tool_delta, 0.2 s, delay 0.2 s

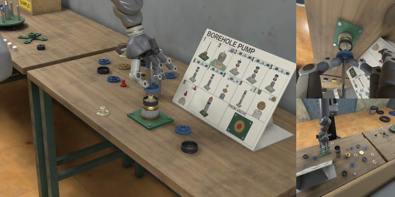R 25 674 1493, 30 92 -24, 59 2 80, 16, tips 0 -23 158, 30 109 169, 0 16 160, -30 109 169. Base. Camera 806, 1 44 90, 100 -2 0

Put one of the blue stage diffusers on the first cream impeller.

R514500531499500500485t500504498i500488506m500494497r500491506
